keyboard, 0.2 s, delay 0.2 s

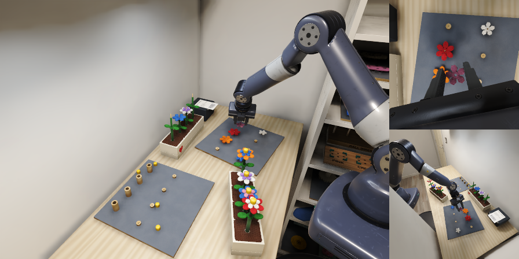R 208 605 929, 10 90 43, 97 0 -23, 37. Base. Camera 733, 0 57 82, 100 1 0

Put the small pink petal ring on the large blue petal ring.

> a39 r13 s2 q8 x10
